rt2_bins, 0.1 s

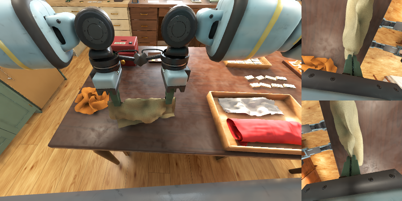R 456 -76 126, -17 1 -99, 99 1 -17, 2. L 456 96 125, -17 0 -99, -99 0 17, 2. Base. Head -3 52. Camera 225 -4 421, 61 -3 -79, -5 -100 0

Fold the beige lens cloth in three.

0 134 128 123 128 129 128 255 134 128 123 128 130 128 255 128 128 128 128 128
